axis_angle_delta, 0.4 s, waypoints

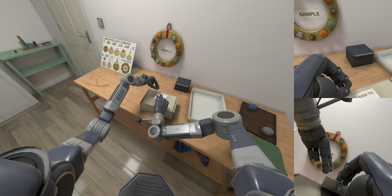R 569 -11 923, 88 -2 -48, 47 -13 87, 0, tips 16 42 123, 23 52 125, 6 52 124, -10 43 57, -22 42 52. L 668 6 938, -1 -65 -76, -94 27 -22, 0, tips 15 -41 124, 24 -50 125, 6 -50 125, -10 -41 65, -21 -39 59. Base. Camera 115 10 1398, 69 9 -72, 12 -99 0

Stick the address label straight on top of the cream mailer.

right position: 0.0 0.0 0.0; thumb: 0.2 1.7 -0.7; index: -0.2 -0.9 -0.4; middle: -0.1 -0.8 -0.4; ring: 0.0 0.0 0.0; little: 0.0 0.0 0.1
left position: -2.6 -4.0 -2.3; rotation: 0.19 0.92 -0.35 0.1; gripper: 0.0; thumb: 0.1 -0.3 -0.1; index: -0.1 0.1 0.0; middle: 0.0 0.1 -0.1; ring: 0.0 0.0 -0.5; little: 0.1 0.0 -0.4
base: 0.0 0.0 0.0
